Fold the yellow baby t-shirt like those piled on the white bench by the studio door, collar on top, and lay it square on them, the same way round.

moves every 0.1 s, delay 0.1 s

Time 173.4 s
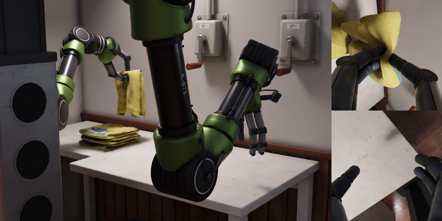C510 R551573552506600507523506403090t500446645i512553647m488553647e507567475 L461543684547577544556436552002t500509643i512491645m488489645e416556577

hold
hold
L502504505499500501500
L504509511
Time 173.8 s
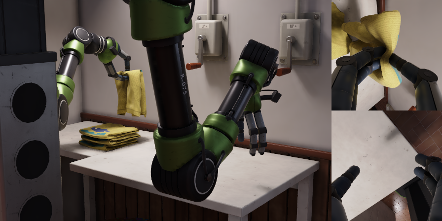C510 R551573552506600507523506403090t500446645i512553647m488553647e507567475 L461543684547577544556436552002t500509643i512491645m488489645e416556577

L505513517498499502500
L505515517498499502500
L503516513498500502500
L501517509499500502500
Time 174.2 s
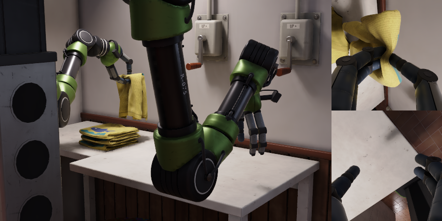C510 R551573552506600507523506403090t500446645i512553647m488553647e507567475 L462547688545578542557438554002t500509643i512491645m488489645e417555579

L500519505499500502500
L499519503498500502500
L496515497498500502500
L492510491
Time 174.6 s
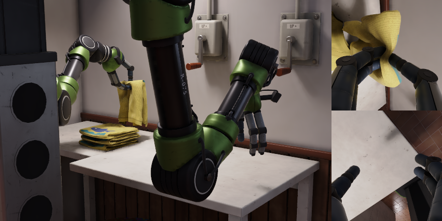C510 R551573552506600507523506403090t500446645i512553647m488553647e507567475 L462553691544580541558440555002t500509643i512491645m488489645e417554580

L489507486499500502500
L487506483
L486504481500499501500
L484504479
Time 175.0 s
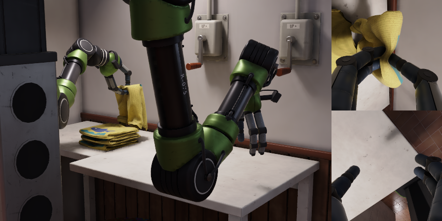C510 R551573552506600507523506403090t500446645i512553647m488553647e507567475 L459557688542582540559442556002t500509643i512491645m488489645e416556577

L484503478501498499500
L483503477
L484505477501499498500
L483506477502500498500
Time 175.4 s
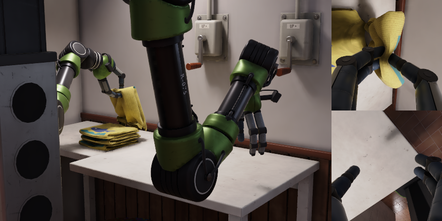C510 R551573552506600507523506403090t500446645i512553647m488553647e507567475 L454558681542581541558442557002t500509643i512491645m488489645e413560570

L484507478502500498500
L484508478502500498500
L486509481502500497500
L488509483502500497500
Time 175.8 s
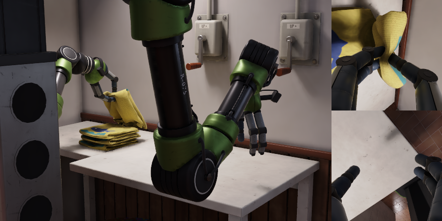C510 R551573552506600507523506403090t500446645i512553647m488553647e507567475 L449561674543579543557439556002t500509643i512491645m488489645e411563562

L490510486503500497500
L491510487503500497500
L491511487503500497500
L491510487503500497500
